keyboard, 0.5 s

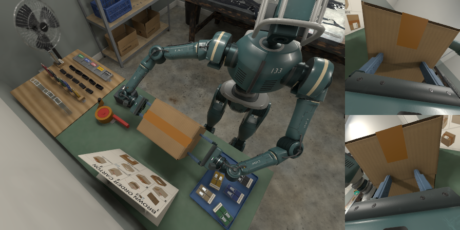R -137 805 501, 80 12 -58, -56 49 -67, 61. L 92 803 317, -73 10 68, 56 -49 67, 99. Base. Camera 1830, -3 85 52, 100 3 0

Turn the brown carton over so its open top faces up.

R> a1 r4 s2 i14 e1 l13 x1 L> r4 i16 q1 l11 x1
